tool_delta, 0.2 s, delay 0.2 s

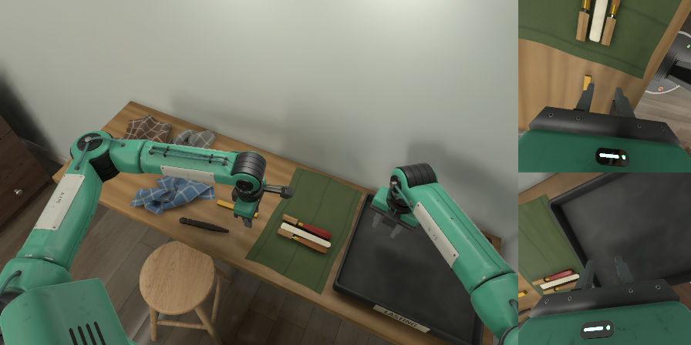R 329 822 433, 0 100 0, 81 0 -58, 40. L -19 854 485, 2 100 1, -35 1 -94, 40. Base. Camera 927, 0 80 60, 100 0 0

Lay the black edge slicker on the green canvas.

R500500500 L411528502499499495505 B500500500
